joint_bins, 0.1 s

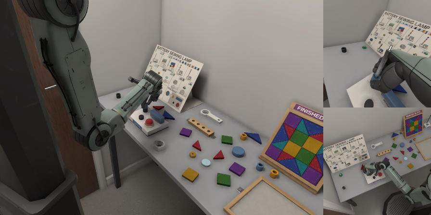R joints 6 -1 108 25 -73 -7, 557 70 85, -3 33 -94, 99 12 1, 27, tips 19 32 149, 31 77 150, 8 79 150, -14 51 68. Torso joints 785. Base. Camera -281 -465 704, 74 39 -54, 47 -88 2

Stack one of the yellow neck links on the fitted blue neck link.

130 130 133 128 121 129 96 128 127 128 129 130 128 128 130 128 128 129 130 128 128 128 128
